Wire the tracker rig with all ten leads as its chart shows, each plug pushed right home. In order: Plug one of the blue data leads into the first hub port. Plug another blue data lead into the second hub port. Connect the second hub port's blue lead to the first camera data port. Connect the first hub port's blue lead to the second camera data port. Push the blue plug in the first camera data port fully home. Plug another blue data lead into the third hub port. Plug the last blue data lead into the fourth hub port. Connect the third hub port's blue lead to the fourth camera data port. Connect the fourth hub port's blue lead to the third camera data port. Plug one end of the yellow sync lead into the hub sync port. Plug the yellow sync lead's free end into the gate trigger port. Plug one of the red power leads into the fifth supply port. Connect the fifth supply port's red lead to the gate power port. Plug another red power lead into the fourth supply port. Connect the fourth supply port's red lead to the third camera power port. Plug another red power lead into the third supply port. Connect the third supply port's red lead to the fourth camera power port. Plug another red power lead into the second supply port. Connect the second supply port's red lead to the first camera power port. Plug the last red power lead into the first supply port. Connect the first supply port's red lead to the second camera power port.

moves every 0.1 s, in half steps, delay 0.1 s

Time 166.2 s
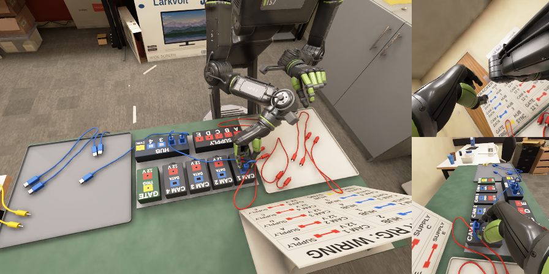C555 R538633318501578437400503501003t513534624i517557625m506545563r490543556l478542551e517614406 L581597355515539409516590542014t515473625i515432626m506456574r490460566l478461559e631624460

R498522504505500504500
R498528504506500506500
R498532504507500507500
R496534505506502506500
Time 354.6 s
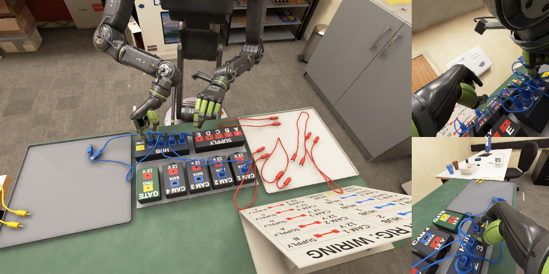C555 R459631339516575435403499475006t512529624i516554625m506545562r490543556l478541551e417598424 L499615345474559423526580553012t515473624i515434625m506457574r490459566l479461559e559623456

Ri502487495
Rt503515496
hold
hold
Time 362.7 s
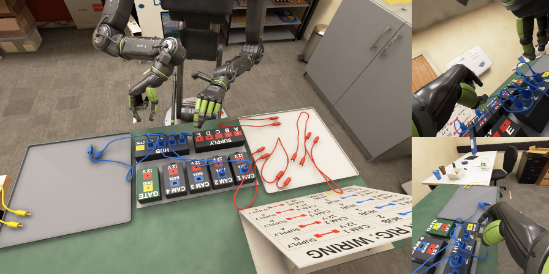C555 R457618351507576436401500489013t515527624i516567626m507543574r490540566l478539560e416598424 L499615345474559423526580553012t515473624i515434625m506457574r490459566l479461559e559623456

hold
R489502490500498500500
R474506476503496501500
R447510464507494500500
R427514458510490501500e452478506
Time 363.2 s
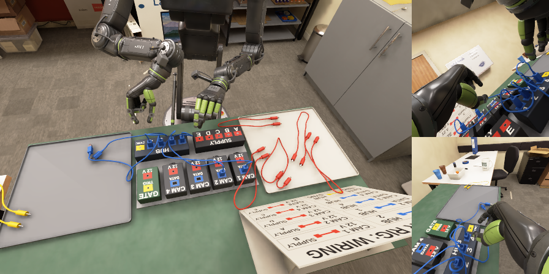C555 R455619348508577437401499487013t515527624i516567626m507543574r490540566l478539560e415597424 L499615345474559423526580553012t515473624i515434625m506457574r490459566l479461559e559623456

R414516464513488502500e444474511
R411514475515488502500e446476515
R418514485521492503500e458476507
R428512490528494506500
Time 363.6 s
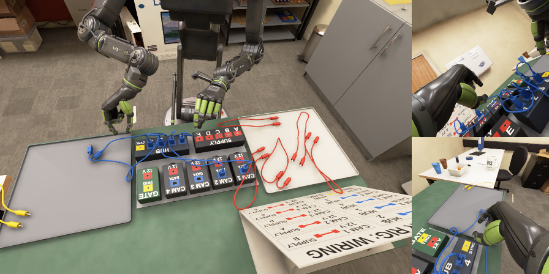C555 R437623340511583445402500479013t515527624i516567626m507543574r490540566l478539560e404592426 L499615344474559423526580553012t515473624i515434625m506457574r490459566l479461559e559623456

R435508493532496506500
R437508494535498507500
R439510496536498508500
R439510500536498508500
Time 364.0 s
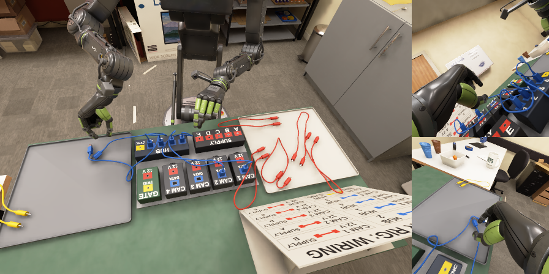C555 R422626339509594467403500476013t515527624i516567626m507543574r490540566l478539560e399587425 L499615345474559423526580553012t515473624i515434625m506457574r490459566l479461559e559623456

R440510506534498509500
R443508510531498509500
R455506511525498506500
R470504509515498505500e499484491
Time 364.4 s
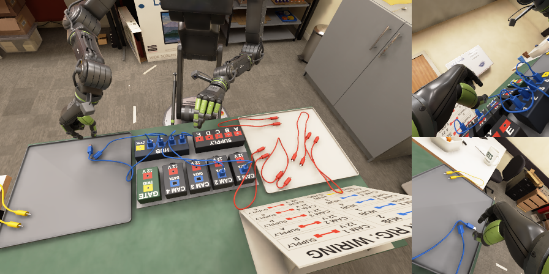C555 R408629340502600492403500475013t515527624i516567626m507543574r490540566l478539560e400582421 L499615344474559423526580553012t515473624i515434625m506457574r490459566l479461559e559623456

R487500506507500503500
hold
hold
hold
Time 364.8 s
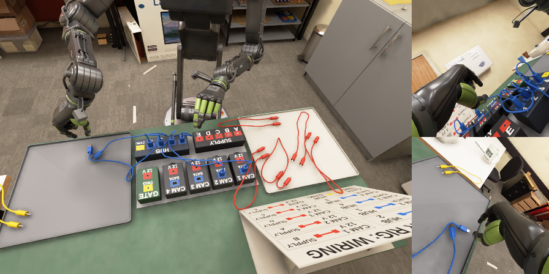C555 R404630341500600500403500474013t515527624i516567626m507543574r490540566l478539560e400580420 L499615345474559423526580553012t515473624i515434625m506457574r490459566l479461559e559623456

hold
R502510496500498500500
R504526491
R504548483500496500500
R506560480498494501500
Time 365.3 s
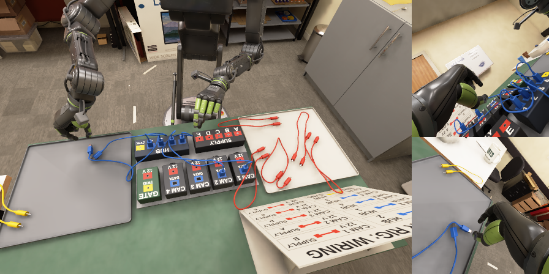C555 R404633340501600500404501474013t515527624i516567626m507543574r490540566l478539560e401581420 L499615345474559423526580553012t515473624i515434625m506457574r490459566l479461559e559623456

R504556483
R503542489498498501500
R502526496500498500500
R503516501
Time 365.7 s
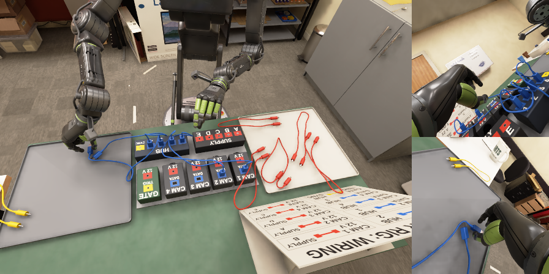C555 R404645336500600500404500471013t515527624i516567626m507543574r490540566l478539560e408584418 L499615344474559423526580553012t515473624i515434625m506457574r490459566l479461559e559623456

R501510502
R501506502
Ri499500500
hold
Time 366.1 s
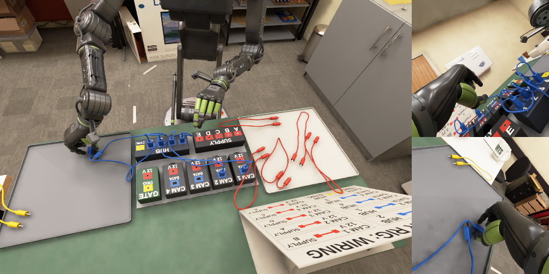C555 R405648336500600500405500470012t515527624i516566625m507543574r490540566l478539560e409585417 L499615345474559423526580553012t515473624i515434625m506457574r490459566l479461559e559623456

hold
R502502503i500501500
R502500503
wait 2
Rt499505500i500496500
hold
Rt500505500i501495500
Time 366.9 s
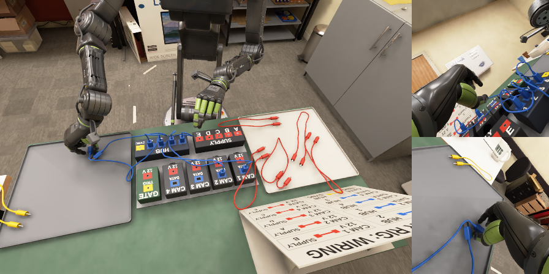C555 R405648336500600500405500470011t515528624i515566625m507543574r490540566l478539560e409585417 L499615345474559423526580553012t515473624i515434625m506457574r490459566l479461559e559623456

R502500503t500505500i501494500
Rt500504500i501494500
Rt500504500i501493500
Rt500505500i501491499
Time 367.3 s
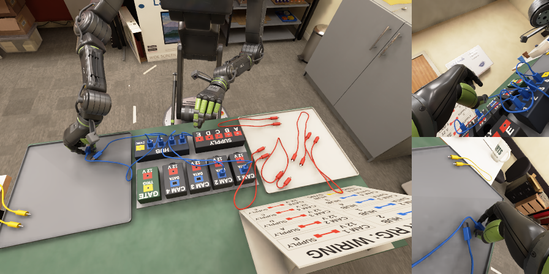C555 R404648336500600500405500470004t515534625i515564626m507543574r490540566l478539560e409585417 L499615345474559423526580553012t515473624i515434625m506457574r490459566l479461559e559623456

Rt500505500i501490499
Rt500501500
Rt500505498i501490497l500500499
R505502504t501510496i502486495m500500497r500500497l501500497
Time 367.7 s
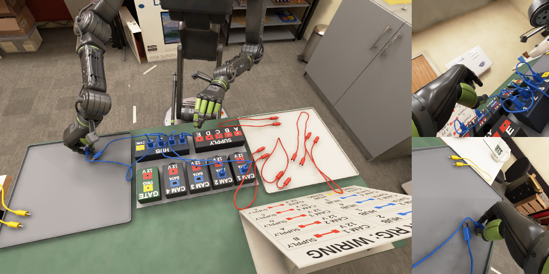C555 R404648336500600500405500470001t515536625i515561627m507543574r490540566l478539560e409585417 L499615345474559423526580553012t515473624i515434625m506457574r490459566l479461559e559623456

Rt502514495i503485494
Rm500500497r500500497
Rm500500497r500500497l501501497
Rt501512496m500500497
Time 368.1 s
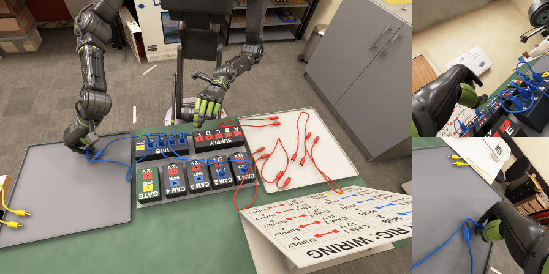C555 R404648336500600500405500470000t515537624i516559626m507543571r490540563l479539557e409585417 L499615345474559423526580553012t515473624i515434625m506457574r490459566l479461559e559623456

Rm500500497r500500497
Rm500500497r500500497l500500498
Rt502515495i502484495m500500497l500500498
Rm500500497r500501497l500500498
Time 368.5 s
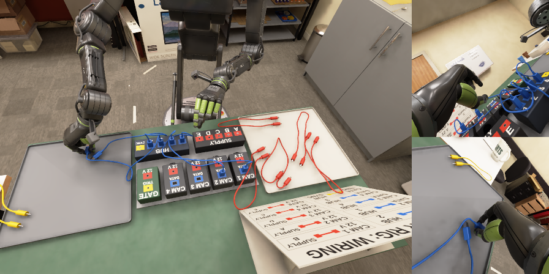C555 R404648336500600500404500470000t515537624i516559626m507543567r490540559l479540554e409585417 L499615345474559423526580553012t515473624i515434625m506457574r490459566l479461559e559623456

R504498502i502483494m500500497l500501498
R504496502m500501498
R502488503r500501499
R502476503i503484494m500501499l500501499
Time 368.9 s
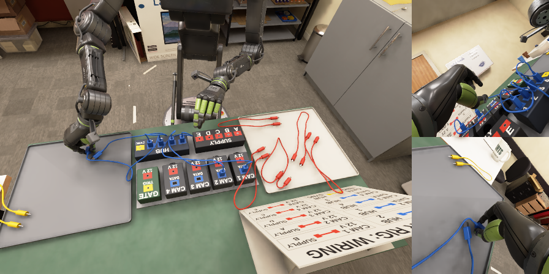C555 R405648336500600500405500470000t515536625i516559626m507544564r490541557l479541552e409585417 L499615344474559423526580553012t515473624i515434625m506457574r490459566l479461559e559623456

R501470502
R501472502r499502499
R501480502
hold
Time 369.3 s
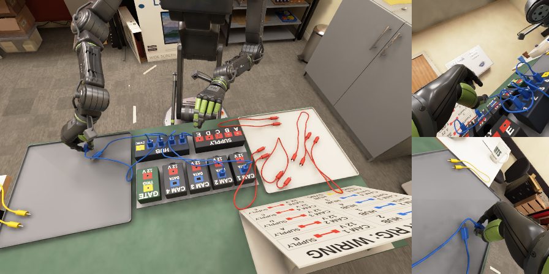C555 R405643336500600500405500470000t515536625i516559626m507545563r490542556l478542551e407584418 L499615345474559423526580553012t515473624i515434625m506457574r490459566l479461559e559623456

hold
hold
R497498502500494500500
R489498502500488500500
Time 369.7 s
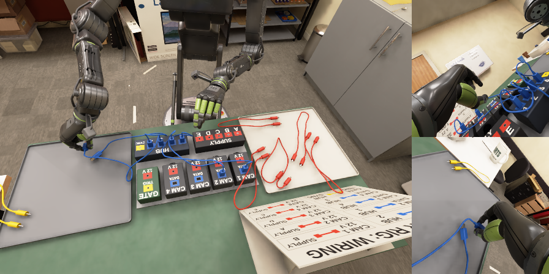C555 R404642336501600500405501468000t515536625i516559626m507545563r490543556l478542551e406583418 L499615344474559423526580553012t515473624i515434625m506457574r490459566l479461559e559623456

R481500500498478501500
R477500500498470501500
R479500501500468500500e463492520
R488500500500466500500
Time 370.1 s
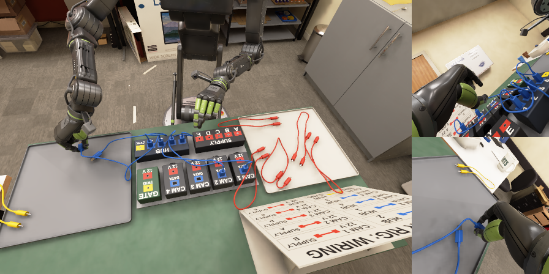C555 R400643336500600500412500453000t515536625i516559626m507545563r490543556l478542551e402583421 L499615345474559423526580553012t515473624i515434625m506457574r490459566l479461559e559623456

R496498500500464500500
R499498503499464498500
R498496501497464499500
R498496501498466501500
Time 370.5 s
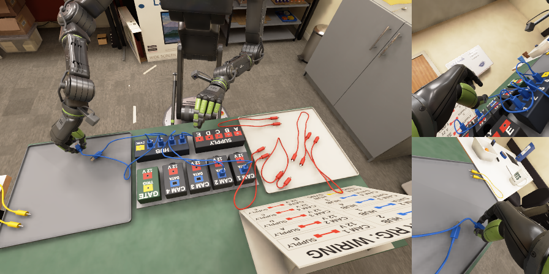C555 R399643335500600500428500431000t515536625i516559626m507545563r490543556l478542551e395582425 L499615345474559423526580553012t515473624i515434625m506457574r490459566l479461559e559623456

R501496502500466500500
R501496502499464498500t503516494i502485495
R498496501499464498500
R498496501500466500500
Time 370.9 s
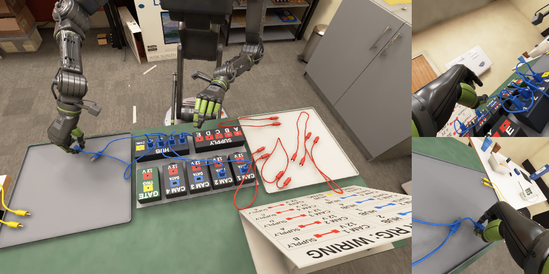C555 R399643335500600500449500414000t515536624i516559626m507545563r490543556l478542551e390581430 L499615345474559423526580553012t515473624i515434625m506457574r490459566l479461559e559623456

R501496502498466501500
R501496502498466501500
R501498502500464500500
R498498501499464498500e489486502
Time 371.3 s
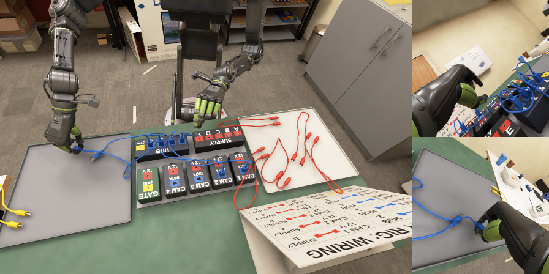C555 R398643335500600500473500404000t516537624i516559626m507545563r490543556l478542551e386580432 L499615345474559423526580553012t515473624i515434625m506457574r490459566l479461559e559623456

R498496501499466498500
R501496502500470500500
R501506502500478500500
R501512502498486501500
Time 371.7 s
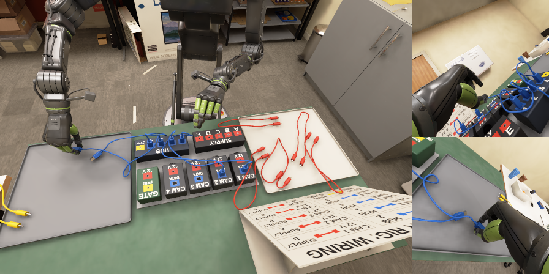C555 R398643335500600500497500400000t516537624i516559626m507545563r490543556l478542551e385578433 L499615345474559423526580553012t515473624i515434625m506457574r490459566l479461559e559623456

R502516503500492500500
R502516503500496500500
R501514502
R501510502
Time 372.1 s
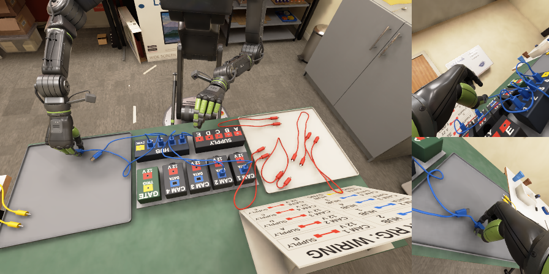C555 R398648335500600500503500400000t516537624i516559626m507545563r490543556l478542551e386579432 L499615345474559423526580553012t515473624i515434625m506457574r490459566l479461559e559623456

hold
hold
R502498503t501511496i502489496
R502494503501500502500t500503499i500497499
R507494503501500513500t500499500i500501500
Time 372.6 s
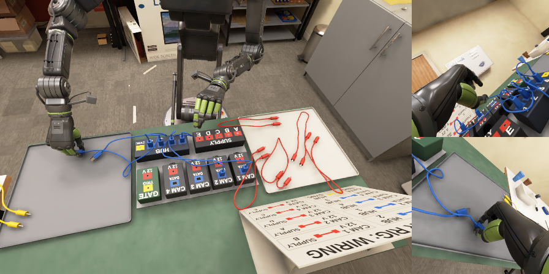C555 R398648335500600500503500400000t516537624i516559626m507545563r490543556l478542551e386579432 L499615345474559423526580553012t515473624i515434625m506457574r490459566l479461559e559623456

R508492502500500526500t500497500i499503500
R510492501499498533500t500497500i500503500
R508496502499500533500
R508498502499500533500
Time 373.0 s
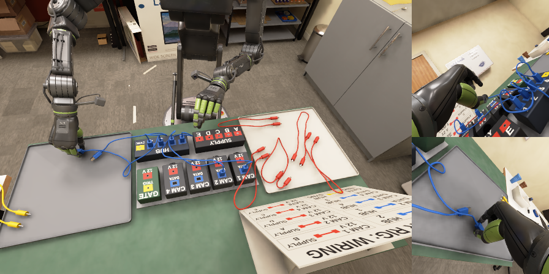C555 R398647335484599500503500400005t516534624i515562626m507545563r490543556l478542551e387579431 L499615345474559423526580553012t515473624i515434625m506457574r490459566l479461559e559623456

R508500502499500533500t500499500
R508498502499500533500
R507500503499500533500
R508500502499500533500
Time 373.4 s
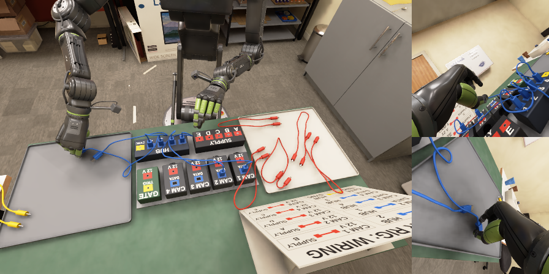C555 R398647335460592499503500400007t516532624i516563626m507545563r490543556l478542551e390581429 L499615345474559423526580553012t515473624i515434625m506457574r490459566l479461559e559623456

R508500502499500533500e525504480
R507500500499500533500t500501500m500500501r500500501l500500501
R506500501499500533500m500499504r500499504l500499503
R507502503501500532500m500498503r500498503l501498502
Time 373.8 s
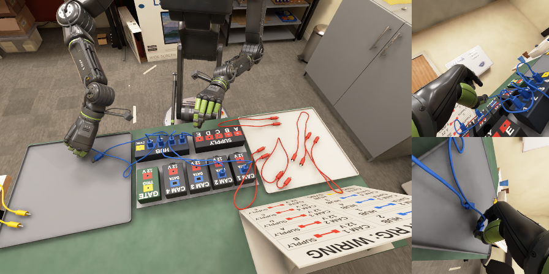C555 R399647335436577498503499400007t516532624i516563626m507545563r490543556l478542551e396583425 L499615345474559423526580553012t515473624i515434625m506457574r490459566l479461559e559623456

R507502503500500531500m500500502r500500502l501499502
R506504501500500519500m500500501r500500501
R501506502500500507500
Ri500499499m500500501
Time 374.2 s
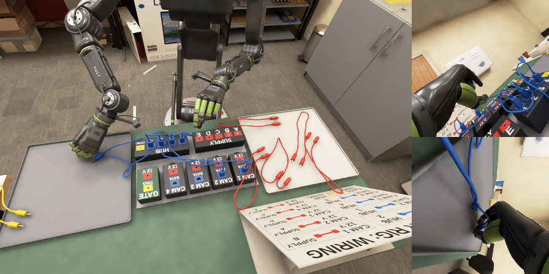C555 R399648335424565498503500400006t516533624i516564626m507544566r490542559l479540554e401585423 L499615344474559423526580553012t515473624i515434625m506457574r490459566l479461559e559623456

hold
hold
hold
R501498502
